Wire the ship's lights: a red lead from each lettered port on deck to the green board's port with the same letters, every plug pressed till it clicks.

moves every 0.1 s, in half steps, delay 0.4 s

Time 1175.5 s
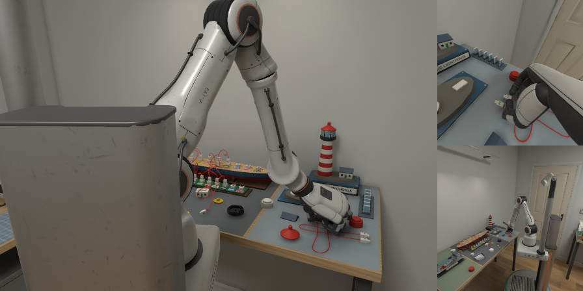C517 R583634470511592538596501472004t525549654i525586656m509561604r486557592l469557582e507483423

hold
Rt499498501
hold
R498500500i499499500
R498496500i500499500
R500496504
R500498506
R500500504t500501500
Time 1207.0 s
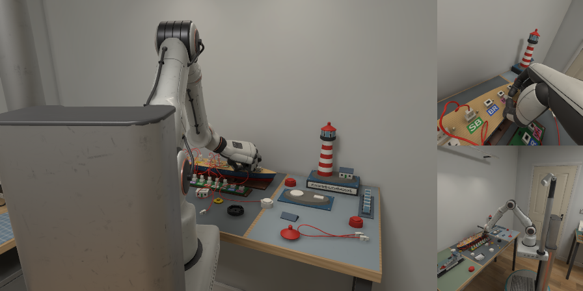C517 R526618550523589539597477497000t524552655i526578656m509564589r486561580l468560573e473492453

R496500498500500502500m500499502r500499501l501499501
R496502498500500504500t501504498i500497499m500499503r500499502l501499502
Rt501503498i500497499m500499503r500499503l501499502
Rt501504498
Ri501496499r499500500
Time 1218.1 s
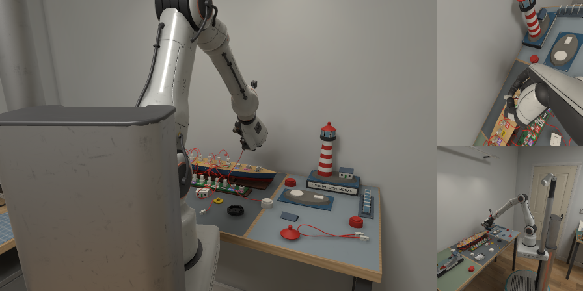C517 R520581554456540580573568506000t523555654i527578657m509564588r486561579l469559572e482475423

R490508479462498551500
R490510481458500547500
R490514481453502546500
R491518483449502542500
R491522485447504536500
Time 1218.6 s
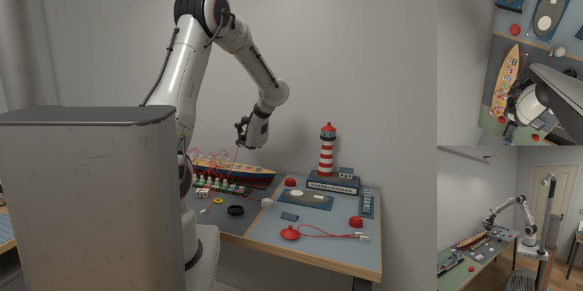C517 R516579547437528573525596485000t523555654i527578657m509564588r486561579l469559572e491478427

R489526485444506532500
R487530485444508528500
R489534487444510524500
R489538487442512523500
R487546487439514521500
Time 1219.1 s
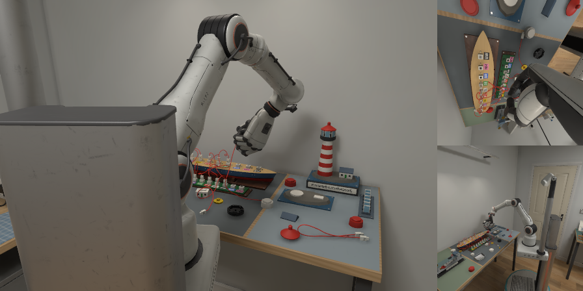C517 R514583542429533562487580442000t523555654i527578657m509564588r486562579l469559572e502490440

R487554489441516519500
R487568489441518515500
R489580487443518512500
R489586489457512511500
R491582493475506508500
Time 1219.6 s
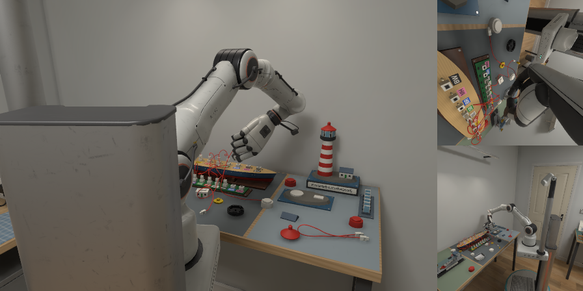C517 R511594537428550548464533413000t523555654i527578657m509564588r486562579l469559572e510508454

R496566496488504505500
R498548496496502502500
R500524496
hold
R500498500500500500500t507524487i504477485
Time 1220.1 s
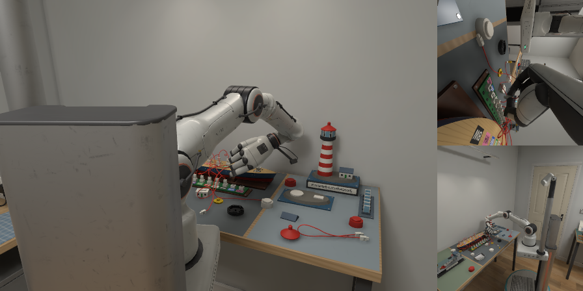C517 R508616534427559534453493412000t523555654i527578657m509564588r486562579l469559572e515533464

Rt507520490i504481488m500501499r500501498l500501499
Rt506515493i502485491m500501497r499501497l500501498
Rt506512495i502489494m500501498r499501498l500501499
Rm500500501r499500500
Rr500500501l501499501
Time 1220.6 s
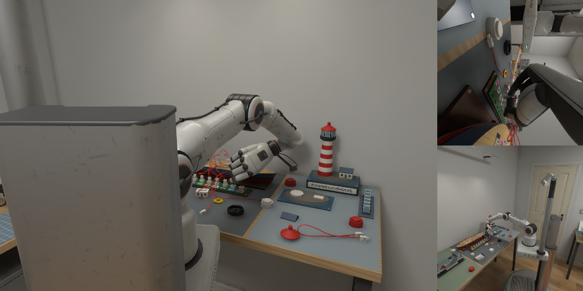C517 R508621534426559534453491412000t523555654i527578657m509564588r486562579l469559572e516539465

R498496498
hold
hold
hold
R498500498508496495500
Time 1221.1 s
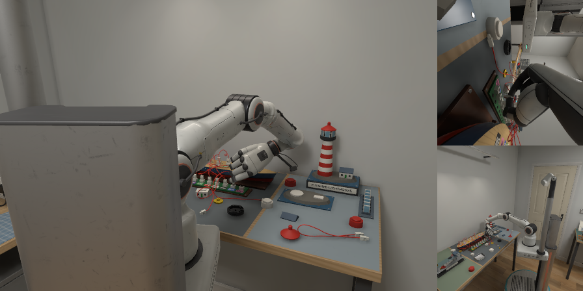C517 R508621534426559534453491412000t525554654i526578657m509565588r485562578l468560571e516539465

R500502498513490491500
R502502498515488489500t504514493i503487492m500499501r500499501l501500501
R502504498515490489500t504516492i503485491
R500502498513492489500t503514494i502487493
R500502498509492491500t504516492i503485491
R500502498t505519490i504483489
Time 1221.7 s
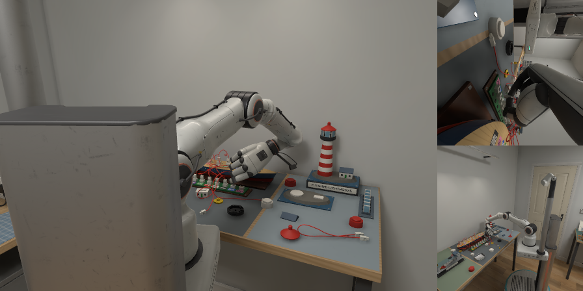C517 R508621534427559534456497410000t525554654i526578657m509565588r485562578l468559571e515536465

R498502498t504518491r500501499
R500502498t504514493i503487493m500501499l500501499
R502502498t503512494i502489494
Rl501500500
R498500498
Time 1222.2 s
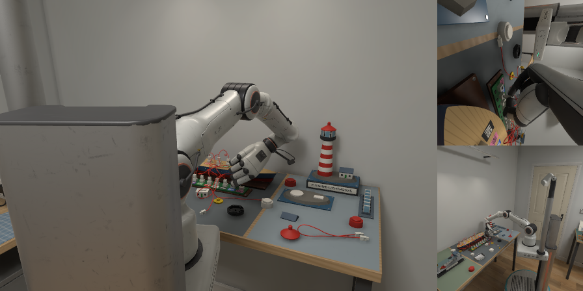C517 R509622534429561535463510408000t525554654i526578657m509564589r486561579l468559572e513531465

hold
R498502498
R500502498t504515493i503486492m500499501
Rt504518491i503484490
Rt505520490i504481489r500499500
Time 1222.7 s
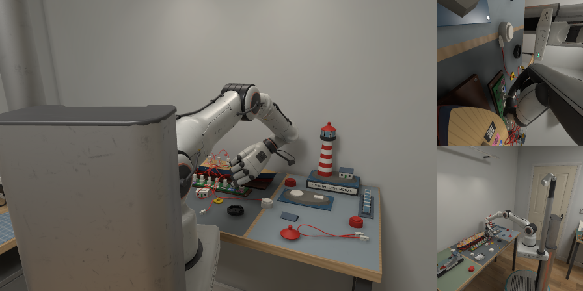C517 R509623534429561535463510408000t524554654i526578657m509565588r486562579l468560571e513531465

Rt505522488i503479486
Rt506524486i503476484
Rt507525486
hold
hold
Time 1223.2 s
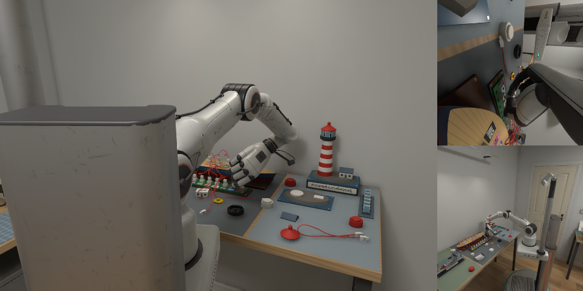C517 R509623534429562535463510408000t524555654i528578657m509564589r486562579l469560571e513531465

hold
hold
hold
hold
hold
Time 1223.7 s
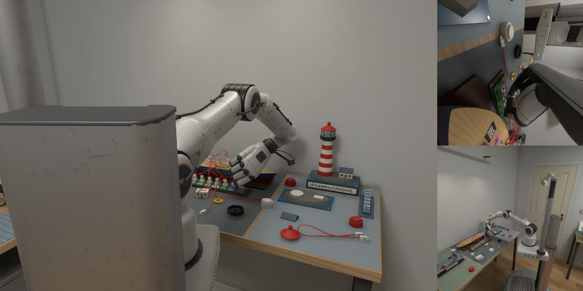C517 R509623534429562535463510408000t523555654i527578657m509564589r486561579l469560572e513531465

hold
Rt505525486i505475483
hold
hold
hold
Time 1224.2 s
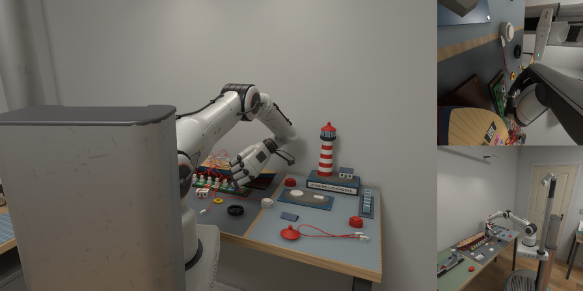C517 R509623534429562535463510408000t523555654i527578657m509564589r486561579l469560572e513531465

hold
hold
hold
hold
hold
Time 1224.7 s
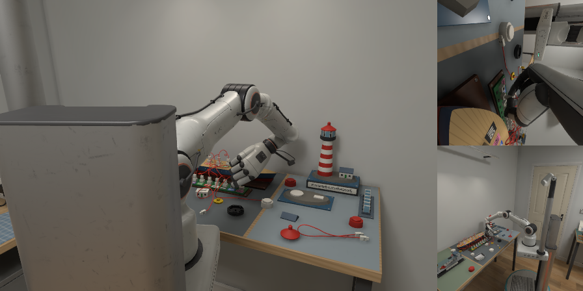C517 R509623534429562535463510408000t522555653i526578657m509564589r486561579l469560572e513532465

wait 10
R498496498
R498492498
R498492498494504504500t506523487i505476484
R496494500489510511500t505519490i504480487m500501499r499501499
R496498500485512513500t504515493i503484490m500501497r499502498l500501499
R494498500483512515500t504515493m500501499r500501499
R494500498483512515500t504518491i502481488l501500500
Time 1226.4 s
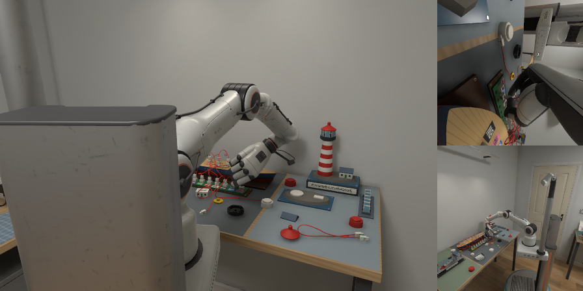C517 R509622534429561535463509408000t522555653i526578657m509564589r486561579l469560572e513531465

R494502500485512515500t505520490i501479487m500499502r500499501l501499501
R496500500491508509500t504520490i501480487m500499501
R498500498i504479487
Ri504480487
Rt504516492i503483490m500501499r500501499l500501499
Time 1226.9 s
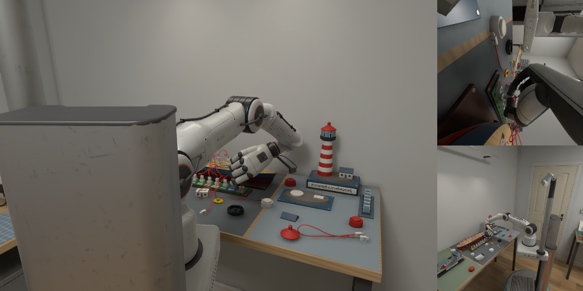C517 R508622535425557534453490413000t523555654i528578657m509565587r486562578l468560571e516540466

Rt504511495i503487493
Rl501500500
R498498498500498496500t503512495m500499501
R498498496
R498498496500500496500r500499501l501500501
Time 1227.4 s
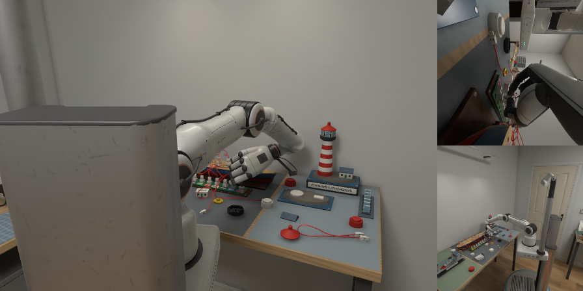C517 R508622535425557534451486414000t523555654i530578658m509565588r486562578l468560571e517543466

R498502498
R498504498
R500504498
R502502498t504513494i501486492
R500502498t504516492i501484490
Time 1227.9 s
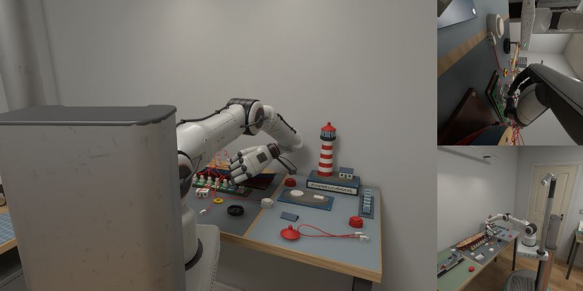C517 R507622535426559533451487414000t523554654i528578658m509564588r486561579l469560572e516542466

R496504498t505518490i502481488
Rt505521489i502479486
R500504496t505523488i503477485
Rt506525486i505475483
hold
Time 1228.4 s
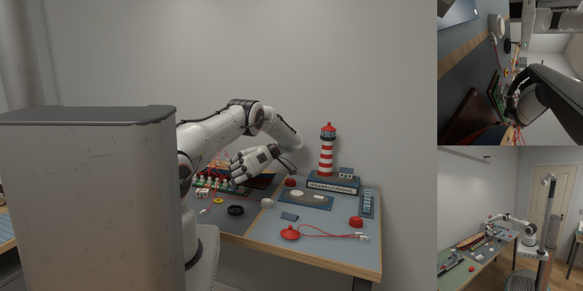C517 R508623535426559533451487414000t523555654i529578657m509564588r486561579l469560572e516543466

hold
R500500498
hold
hold
R502500496
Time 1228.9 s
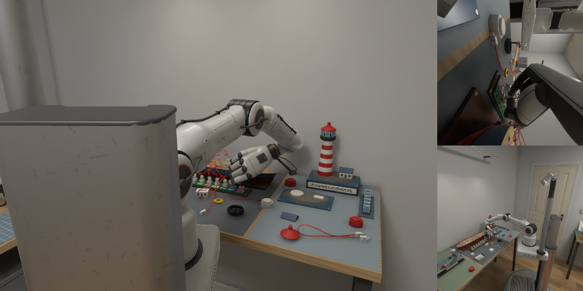C517 R508623535426559533451487414000t522555654i526578657m509564588r486561579l469560572e516543466

hold
R502502496
hold
R502504496
R502506496
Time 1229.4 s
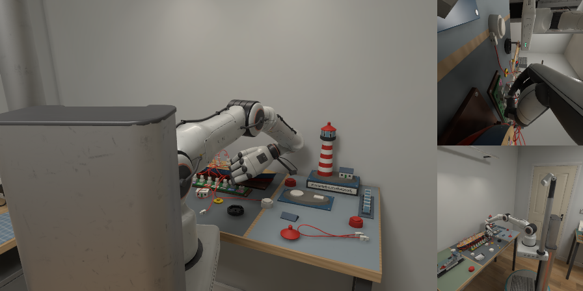C517 R508623535426559533451487414000t522555654i526578657m509564588r486561579l469560572e516543466

R502508496
hold
hold
hold
hold
R502508498
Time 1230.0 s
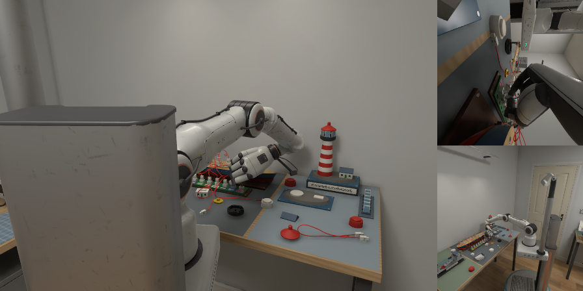C517 R508624535426559533451487414000t521555654i526578657m509564588r486561579l469560572e517544466

R502510498
R502510496
R502510496
R502512496
R502514496
hold
R504514496
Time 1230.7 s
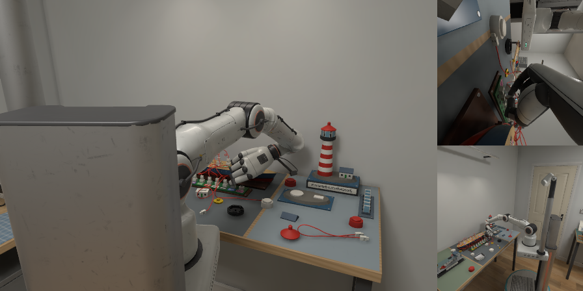C517 R508624535426559533451487414000t521555653i526578657m509564588r486561579l469560572e517544466

hold
hold
hold
R502512496
R502514496
R504516496
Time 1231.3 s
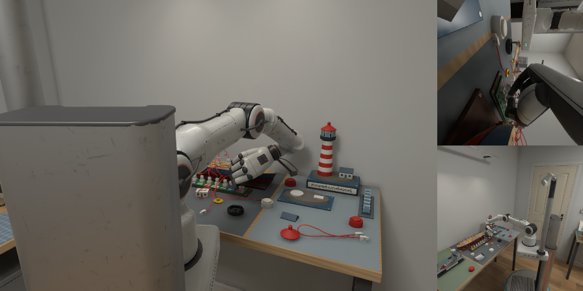C517 R508624535426559533451487414000t521556653i526579657m509564588r486561579l469560572e517545466

hold
R504512496
R504514496
hold
R504516496
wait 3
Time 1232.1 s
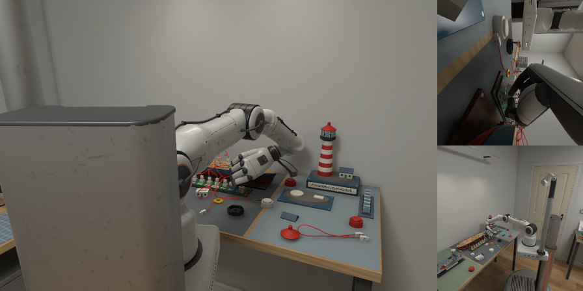C517 R508625535426559533451487414000t521556653i526579657m509564588r486561579l469560572e517546466

R504518496
R506518498
R506520498
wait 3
R504514496
R502510498
R500504498
R500498498502498500500
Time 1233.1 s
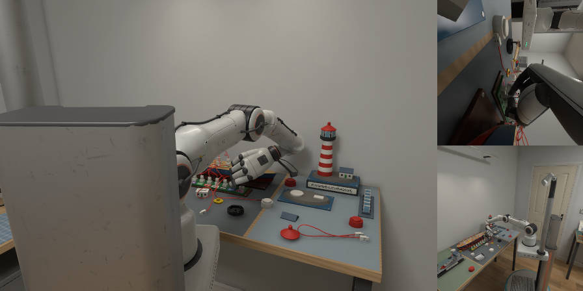C517 R509625535426559533451487414000t521557653i526580658m509564588r486561579l469560572e517547466

R500496498
R500494498
R500494498
hold
hold
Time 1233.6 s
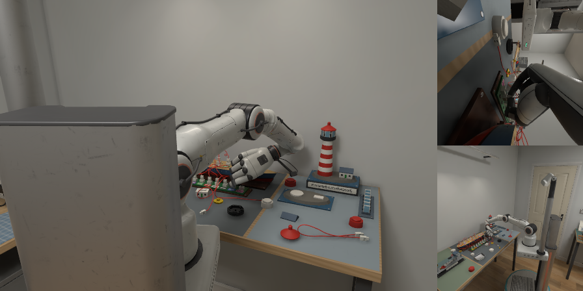C517 R509625535426559533451487414000t521556654i526579658m509564588r486561579l469560572e517546466

Rt506522488i505476485m500500502r499500501l501499501
Rt504510494i502488492m500499507r500499502l501498505
Rt503497499i500501497m499499508r500498507l501497509
Rt502492500i499507499m499498513r500497508l501498507
Rt501493501i499507500l500499503
Rt500495501i499506501m500500507r500500503l500500502
Ri500501500r500500503l500500502
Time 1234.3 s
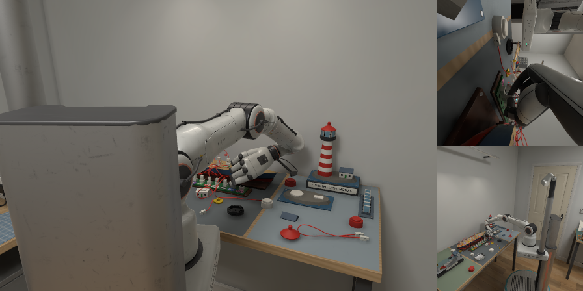C517 R508625535426559533451487414000t522555654i526579657m509563591r486561581l469559574e517545466

Rt500500501i500499500r500500503l501500502
Rt500501500r500500503l501500502
R498498498t500501500r500500503
R500494498r500499502l501499502
R502492496
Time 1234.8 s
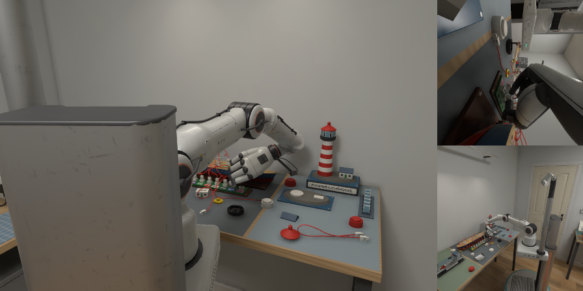C517 R509624535426559533451487414006t524547654i525587657m509562605r486558590l469556582e517545466

R506488494
R510482493
R513474491
R515468491
R515462489
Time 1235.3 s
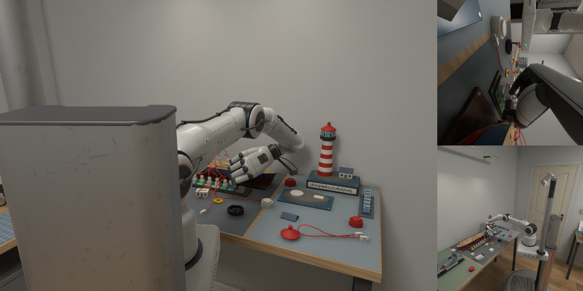C517 R509624535426559533451487414005t524548655i525586657m509562605r486557594l470555585e517544466

R515456487500500500500
R509462487
R501482492500500500500
R498498496500500500500
hold
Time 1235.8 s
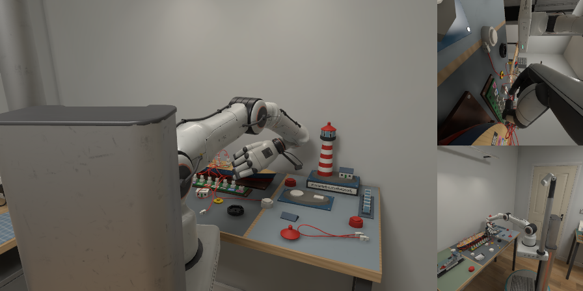C517 R513616533426559533451488414005t524548655i525586657m509562605r486557594l470555585e518540464

hold
hold
hold
R508480493500502500500
R517464485500504496500t500502499i500497499m500500499r500500499l500500499
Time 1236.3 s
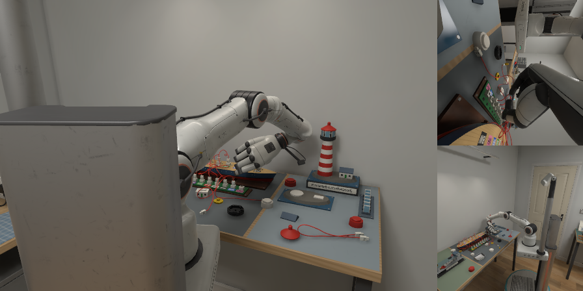C517 R515612532427559534451488414005t524548655i525586657m509562605r486557594l470555585e518536463

R524456476497498486500t500500499i500499500m500500501r500500501l500501500
R526460472490492475500t500501500i500499500m500500501r500500501l501500500
R522478470479484462500t500500501l501500500
R514500471472478450500
R510518471470474446500
R510526469470474444500
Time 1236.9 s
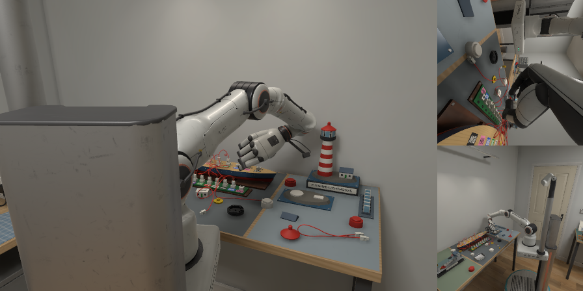C517 R519605528431565533450490414004t524549654i525585657m509561605r486557594l470556584e519530460

R510536469470476444500
R508542469470476446500
R508550471472476452500
R508552475479480462500
R506548479484488475500
